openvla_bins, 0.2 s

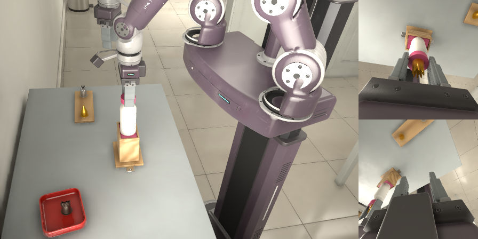R -231 -263 1119, -9 78 62, 18 -59 78, 50. L -151 -65 984, -11 78 61, -23 -62 75, 43. Base. Camera 798, 10 -78 -61

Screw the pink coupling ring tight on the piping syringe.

128 128 128 128 128 128 134 128 128 129 122 177 165 89 128 128 128
